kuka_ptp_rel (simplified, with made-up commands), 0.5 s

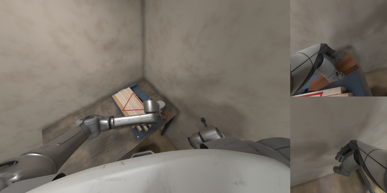R joints -38 16 -8 133 -27 -100 107, 195 -458 127, 10 -3 -99, -23 -97 1, 23, tips 15 31 134, 25 70 135, 7 70 135, -11 71 131. L joints 40 9 -81 96 17 -60 49, 438 -200 110, -7 -5 -100, -62 78 0, 36, tips 14 -22 134, 25 -75 136, 6 -74 136, -11 -72 132. Torso joints 924. Base. Head -10 54. Camera 124 -15 805, 57 -10 -81, -18 -98 0

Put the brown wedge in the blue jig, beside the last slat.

L: PTP_REL {A1 -1.40, A2 0.17, A3 -2.76, A4 -4.89, A5 -0.28, A6 6.69, A7 -4.12}
L: GRIP(21.5)
L: SET_thumb({thumb_x -1.0, thumb_y 0.0, thumb_z 0.0})
